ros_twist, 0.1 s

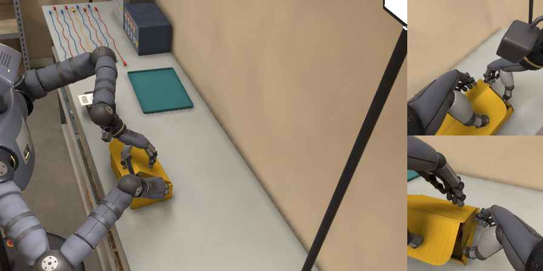R 531 -124 88, -17 49 -85, 96 27 -3, 64, tips 16 7 124, 21 87 125, 4 86 125, -12 87 122, -27 87 110. L 499 -73 160, 8 -17 -98, -100 1 -9, 73, tips 17 1 124, 21 -87 125, 4 -87 125, -13 -88 122, -27 -89 109. Base. Camera 460 -1221 1260, 17 75 -64, 99 -13 10

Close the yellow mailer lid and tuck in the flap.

right_twist: {linear: {x: 0.000, y: 0.000, z: 0.000}, angular: {x: 0.00, y: 0.00, z: 0.00}}
right_gripper: {position: 0.061}
right_thumb: {thumb_x: 0.000, thumb_y: 0.000, thumb_z: 0.000}
right_index: {index_x: 0.000, index_y: 0.000, index_z: 0.000}
right_middle: {middle_x: 0.000, middle_y: 0.000, middle_z: 0.000}
right_ring: {ring_x: 0.000, ring_y: 0.000, ring_z: 0.000}
right_little: {little_x: 0.000, little_y: 0.000, little_z: 0.000}
left_twist: {linear: {x: 0.016, y: 0.014, z: -0.045}, angular: {x: 0.04, y: -0.17, z: 0.07}}
left_gripper: {position: 0.065}
left_thumb: {thumb_x: 0.002, thumb_y: -0.025, thumb_z: 0.008}
left_index: {index_x: 0.000, index_y: 0.036, index_z: 0.000}
left_middle: {middle_x: 0.000, middle_y: 0.032, middle_z: 0.000}
left_ring: {ring_x: 0.000, ring_y: 0.038, ring_z: 0.000}
left_little: {little_x: 0.004, little_y: 0.046, little_z: 0.001}
cmd_vel: {linear: {x: 0.000, y: 0.000}, angular: {z: 0.00}}
